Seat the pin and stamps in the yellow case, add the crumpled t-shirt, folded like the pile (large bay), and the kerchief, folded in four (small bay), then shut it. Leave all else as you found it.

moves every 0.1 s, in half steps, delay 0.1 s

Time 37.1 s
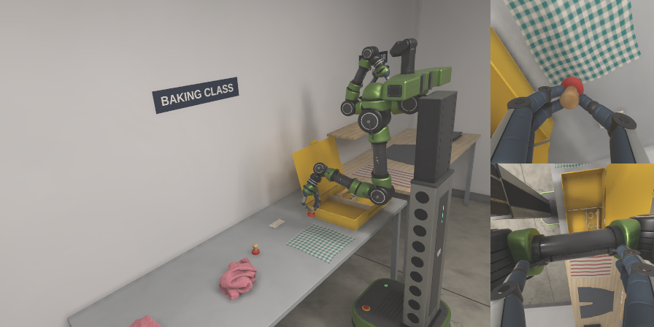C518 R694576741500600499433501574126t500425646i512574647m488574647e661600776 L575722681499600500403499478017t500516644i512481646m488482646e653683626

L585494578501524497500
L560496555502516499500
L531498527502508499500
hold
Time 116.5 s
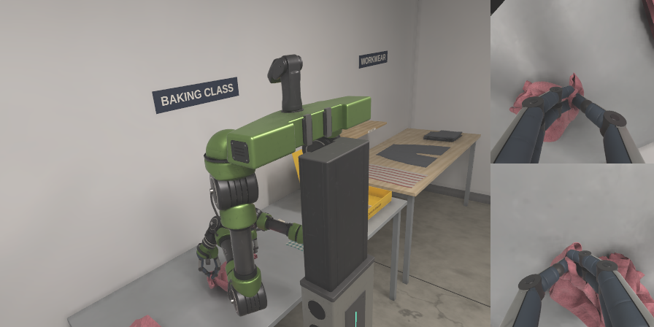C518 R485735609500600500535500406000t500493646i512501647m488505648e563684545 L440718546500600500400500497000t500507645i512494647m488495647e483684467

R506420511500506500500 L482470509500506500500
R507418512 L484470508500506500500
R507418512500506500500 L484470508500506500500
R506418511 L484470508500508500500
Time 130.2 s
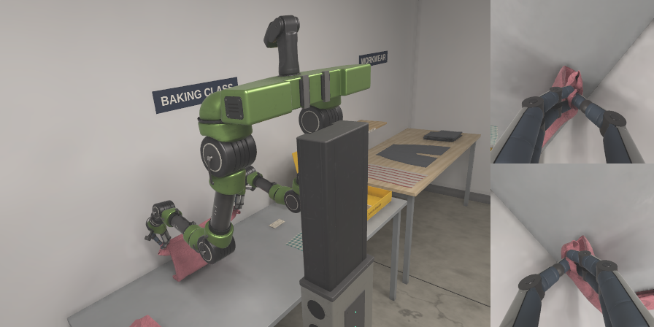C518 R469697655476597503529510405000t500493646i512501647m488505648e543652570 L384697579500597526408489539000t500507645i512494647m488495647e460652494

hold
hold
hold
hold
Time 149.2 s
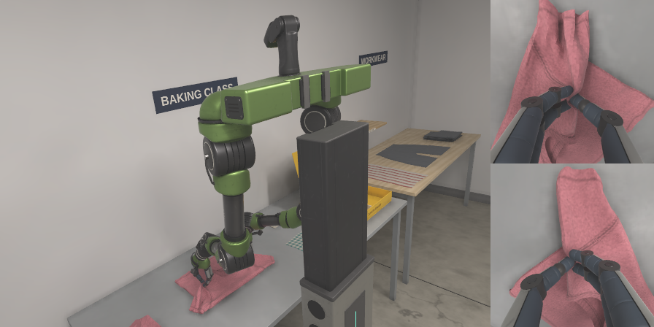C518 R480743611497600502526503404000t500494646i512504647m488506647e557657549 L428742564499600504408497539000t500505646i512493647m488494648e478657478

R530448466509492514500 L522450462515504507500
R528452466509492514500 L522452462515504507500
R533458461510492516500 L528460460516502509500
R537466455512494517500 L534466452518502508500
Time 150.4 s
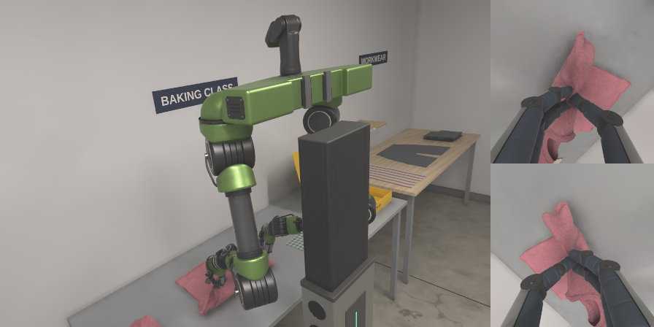C518 R500728587470593521531530410000t500495646i512504647m488506647e598650533 L446728539483593533413470540000t500504646i512493647m488494648e491651436

R558562426512494509500 L559560428510504511500
R550570439 L549572442505504507500
R543580448503496501500 L543580448501504504500
R540578452502496499500 L541578453499506503500
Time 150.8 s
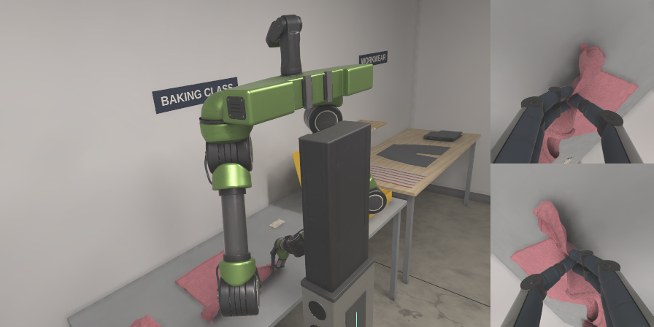C518 R512740573464589527531539413000t500495646i512504647m488506647e606647552 L458740525476589539417460540000t500504646i512493647m488494648e474647427

R531560463501496497500 L531558463497504499500
R522536473499496496500 L523536475
R517520481496498495500 L517520481497500497500
R515514482 L515516484495502498500
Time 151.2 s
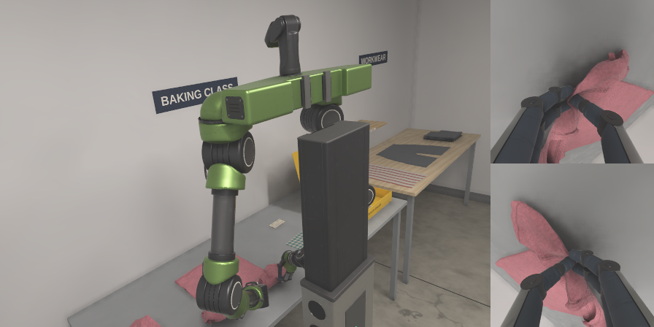C518 R517749567464589527534539414000t500495646i512504647m488506647e601648562 L463749519477589539418461542000t500504646i512493647m488494648e465648432

R515514482496500495500 L514514484494502496500
R512514485 L512514487
R507510489497498497500 L507510491
hold
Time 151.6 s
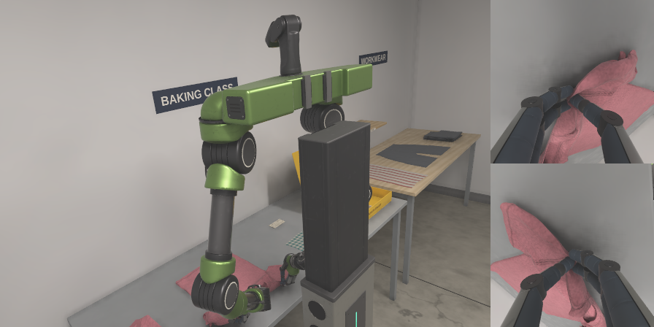C518 R519752564466591525535537414000t500495646i512504647m488506647e599648565 L465752517479591537418463544000t500504646i512493647m488494648e463648434

hold
hold
hold
hold
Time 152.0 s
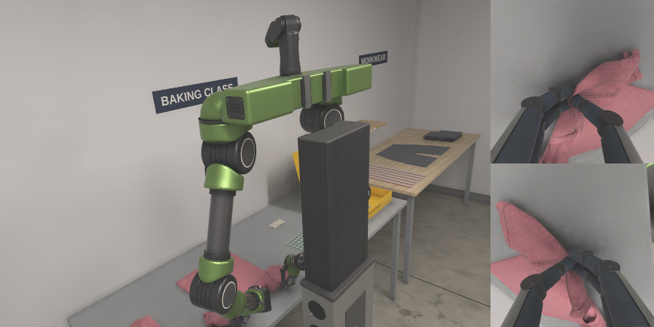C518 R519752564466591524536536414000t500495646i512504647m488506647e599648565 L466752516479591537418464544000t500504646i512493647m488494648e463648434

hold
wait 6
Rt500522487i500482490m500483491 Lt500477486i500517491m500518490
Rt500508493i500495495m500495495 Lt500492494i500506496m500506495
Rt500490499i500511499m500509499 Lt500510499i500491499m500490499
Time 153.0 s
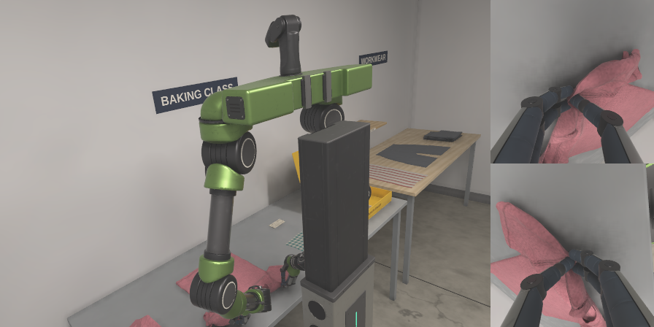C518 R519752564466591524536536414000t500495646i512504647m488506647e599648565 L466752516479591537418464544000t500504646i512493647m488494648e463648434

Rt500483500i500514499m500515500 Lt500513499i500485499m500485499
Rt500481501i500519500m500517501 Lt500520501i500484500m500484500
Rt500488501i500512501m500510501 Lt500513501i500490501m500490501
Rt500496500 Li500496501
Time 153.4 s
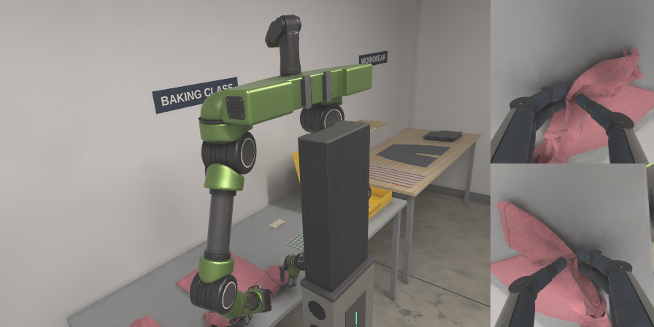C518 R519752564466591524536536414020t500481645i512516646m488519646e599648565 L466752516479591537418464544018t500517645i512481646m488482646e463648434

Ri500501500 Lt500501500m500499500
Li500501500
L502500499i500501500m500501500
hold
hold
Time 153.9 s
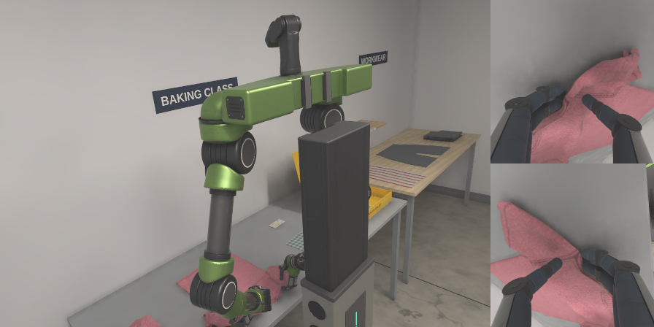C518 R519752564466591524536536414029t500476645i512522646m488522647e599648565 L466752516479591537418464544029t500523645i512478647m488478647e463648434

hold
R507500495497500499500 L504498494497500499500
R511500490496500495500 L509498488494502496500
R514500486494498494500 L514498484494502494500
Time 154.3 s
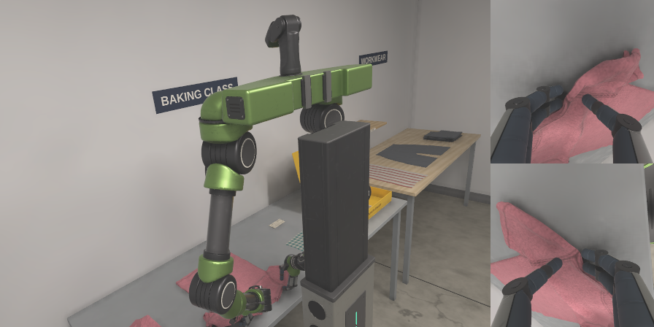C518 R520752563467592523536535413029t500476645i512522646m488522647e599648566 L467752516480591535418465545028t500523645i512478647m488478647e462648434

R514498484494498494500 L513500483494502494500
R515498484494498494500 L513500483494502494500
R515500484494498494500 L514500484494502494500
R511500490 L511500490
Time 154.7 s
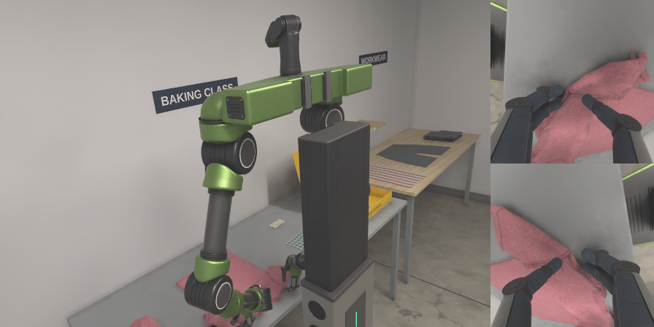C518 R523752561471594519538530413029t500476645i512522646m488522647e599647569 L469752513484593532417470547028t500523645i512478647m488478647e459647433

L507498495497500499500
L501500497
hold
hold
hold
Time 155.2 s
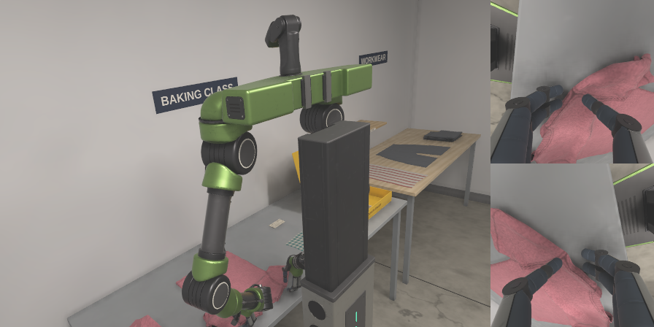C518 R523752560471594518539529413029t500476645i512522646m488522647e599647569 L469752512485594531417471547028t500523645i512478647m488478647e458647433

R499482504498502494500t500495500i500505500m500505500 L494482502495498498500t500504500i500496500m500496500
R498464513494504489500t500487500i500514500m500513500 L489464504488496496500t500512500i500488500m500487500
R498450518493506486500t500479500i500521500m500521500 L484448504485494495500t500520500i500480500m500480500
R499446522493506486500t500475500i500526500m500525500 L484446504485494495500t500525500i500475500m500475500
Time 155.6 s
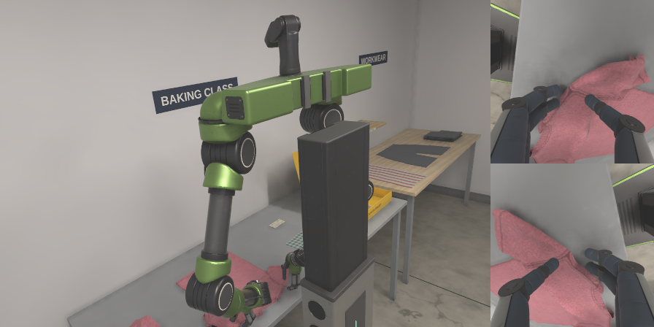C518 R523749561476596516539525411045t500468645i512530646m488530647e602646566 L468749512486595526416474547042t500530646i512471647m488471647e461646430

R499444520493506486500t500473500i500527500m500527500 L484444504485494495500t500527500i500472500m500473500
R499444522493506486500t500475500i500526500m500523500 L481446505485496495500t500527499i500473499m500473499
R497446522495506485500t500477500i500519501m500523500 L481446505485496495500t500521500i500478500m500478500
R496446525495504487500 L479446507485496495500
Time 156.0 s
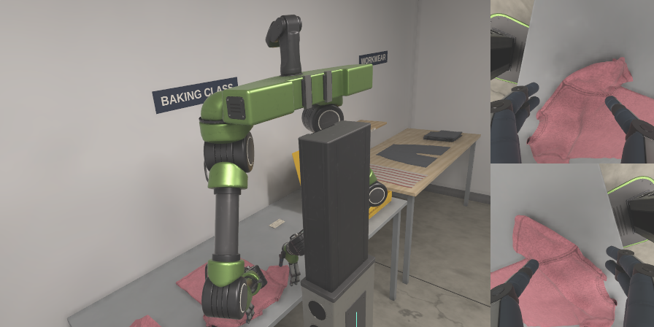C518 R523739564485598513537517409108t500436646i512562647m488561647e611644554 L465739513489598517413482547107t500563646i512439647m488439647e471644423

R489442534496502489500i500509499m500509499 L472442517488496496500t500508500i500491499m500491499
R482436545497502491500 L458436526490498497500
R477432553i500504499 L450432531493498498500
R474430556498500494500 L448430532494500500500t500501500
